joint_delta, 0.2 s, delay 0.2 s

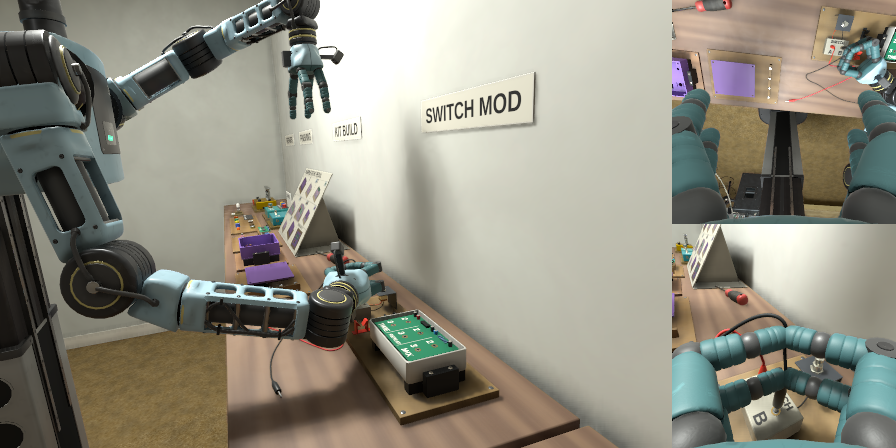R joints 6 6 13 70 98 -68 -21, 538 -170 100, 60 80 -4, 80 -59 12, 0, tips 19 -3 110, 19 6 110, -19 5 109, -19 -5 109. L joints 119 2 -102 55 -60 98 -38, 519 -4 437, 0 0 -100, 0 -100 0, 112, tips 19 66 131, 19 -66 131, -19 -66 131, -19 66 131. Torso joints 826. Base. Camera 235 -852 361, 35 91 -21, 92 -37 -7

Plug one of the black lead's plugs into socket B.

R500498502487503497487500t500513487i500479480m500481481r500518481 L499499500497500501499500
